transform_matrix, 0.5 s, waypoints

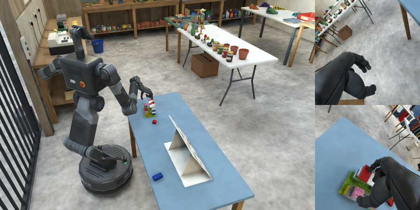R 381 -287 123, -3 4 -100, 64 -77 -4, 47, tips 15 4 123, 14 89 124, 6 43 74, -10 40 66, -21 39 60. L 360 340 172, 0 0 -100, -91 42 0, 41, tips 15 -19 124, 24 -74 125, 6 -75 125, -10 -40 66, -21 -39 60. Base. Camera -1116 -1297 1260, 71 43 -56, 50 -87 -3
right matrix: 0.770 0.638 -0.026 0.381 0.639 -0.769 0.037 -0.287 0.004 -0.045 -0.999 0.123; gripper: 0.047; thumb: 0.015 0.004 0.123; index: 0.014 0.089 0.124; middle: 0.006 0.043 0.074; ring: -0.010 0.040 0.066; little: -0.021 0.039 0.060
left matrix: -0.424 -0.906 0.001 0.360 -0.906 0.424 -0.003 0.340 0.002 -0.003 -1.000 0.172; gripper: 0.041; thumb: 0.015 -0.019 0.124; index: 0.024 -0.074 0.125; middle: 0.006 -0.075 0.125; ring: -0.010 -0.040 0.066; little: -0.021 -0.039 0.060
base: 0.000 0.000 0.000

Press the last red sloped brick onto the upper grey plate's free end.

right matrix: 0.770 0.638 -0.034 0.379 0.639 -0.768 0.044 -0.289 0.002 -0.056 -0.998 0.146; thumb: 0.015 0.005 0.123; index: 0.016 0.089 0.124; little: -0.021 0.039 0.059
left matrix: -0.424 -0.906 0.001 0.362 -0.906 0.424 -0.003 0.339 0.003 -0.002 -1.000 0.172; index: 0.024 -0.075 0.125
